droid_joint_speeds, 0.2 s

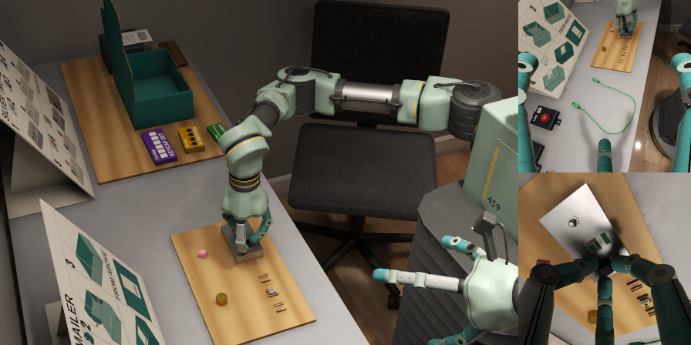R joints 83 46 -77 97 -135 121 72, 517 -265 54, 0 2 -100, -44 90 2, 18, tips 0 -16 147, 15 8 147, -16 9 148. L joints 74 50 -19 115 -108 111 -107, 439 185 343, 33 -76 -56, -82 -53 24, 142, tips 0 82 147, 71 -41 147, -71 -41 147. Torso joints 254. Base. Camera 887 660 1040, -31 -71 -63, -92 39 0

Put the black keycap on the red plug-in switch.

[0.00, 0.00, 0.00, 0.00, 0.00, 0.00, 0.00, 0.83, 0.000, -0.006, 0.000, 0.000, 0.000, 0.000, 0.002, 0.001, -0.005, 0.00, 0.00, 0.00, 0.00, 0.00, 0.00, 0.00, 0.00, 0.000, 0.000, 0.000, 0.000, 0.000, 0.000, 0.000, 0.000, 0.000, 0.000, 0.000, 0.000, 0.00]
